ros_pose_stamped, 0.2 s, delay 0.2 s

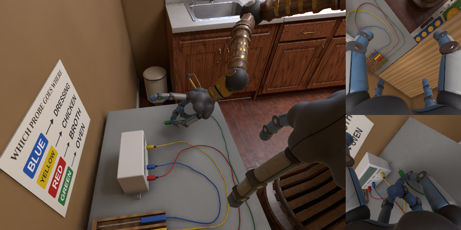R 794 -242 931, 80 -7 -59, -59 5 -81, 96, tips 0 -142 158, 9 0 175, 0 -26 114, -10 0 175. L 660 196 1189, 1 -1 -100, -100 2 -1, 195, tips 0 110 179, 110 0 179, 0 -110 179, -110 0 179. Camera 875 302 1505, -10 -70 -70, -98 19 -5
right_pose: {position: {x: 0.7939, y: -0.2425, z: 0.9311}, orientation: {x: -0.604, y: 0.657, z: -0.332, w: 0.306}}
right_gripper: {position: 0.0963}
right_thumb: {thumb_x: 0.0000, thumb_y: -0.1416, thumb_z: 0.1583}
right_index: {index_x: 0.0091, index_y: -0.0001, index_z: 0.1749}
right_middle: {middle_x: 0.0000, middle_y: -0.0257, middle_z: 0.1136}
right_ring: {ring_x: -0.0096, ring_y: 0.0003, ring_z: 0.1749}
left_pose: {position: {x: 0.6597, y: 0.1962, z: 1.1886}, orientation: {x: 0.701, y: -0.713, z: 0.009, w: 0.001}}
left_gripper: {position: 0.1954}
left_thumb: {thumb_x: 0.0000, thumb_y: 0.1097, thumb_z: 0.1788}
left_index: {index_x: 0.1098, index_y: 0.0000, index_z: 0.1788}
left_middle: {middle_x: 0.0000, middle_y: -0.1098, middle_z: 0.1788}
left_ring: {ring_x: -0.1097, ring_y: 0.0000, ring_z: 0.1789}

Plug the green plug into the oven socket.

right_pose: {position: {x: 0.8023, y: -0.1444, z: 0.9318}, orientation: {x: -0.602, y: 0.656, z: -0.334, w: 0.309}}
right_gripper: {position: 0.0965}
right_thumb: {thumb_x: 0.0000, thumb_y: -0.1417, thumb_z: 0.1582}
right_index: {index_x: -0.0049, index_y: -0.0001, index_z: 0.1658}
right_middle: {middle_x: 0.0000, middle_y: -0.0256, middle_z: 0.1136}
right_ring: {ring_x: 0.0044, ring_y: 0.0003, ring_z: 0.1659}
left_pose: {position: {x: 0.6594, y: 0.1967, z: 1.1887}, orientation: {x: 0.701, y: -0.713, z: 0.010, w: 0.001}}
